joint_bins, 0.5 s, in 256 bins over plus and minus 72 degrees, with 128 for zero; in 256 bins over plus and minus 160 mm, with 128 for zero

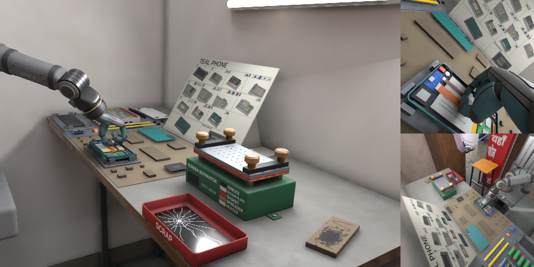R joints -89 54 -99 131 85 46 -50, 455 43 20, 0 0 -100, 100 -8 0, 0, tips 14 32 90, 16 45 92, 5 37 59. Torso joints 400. Base. Camera 98 -946 353, 53 80 -26, 84 -54 4

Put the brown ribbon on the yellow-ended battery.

128 128 128 128 128 128 128 39 128 119 129 127 139 129 128 128 131 128 128 128 128
